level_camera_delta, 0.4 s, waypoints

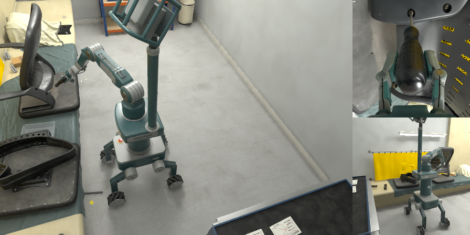R -776 1236 1384, -76 60 -26, -55 -80 -24, 31. Base. Camera 1569, 7 75 65, 100 -9 0

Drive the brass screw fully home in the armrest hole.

R498501498418565472469 B500500500
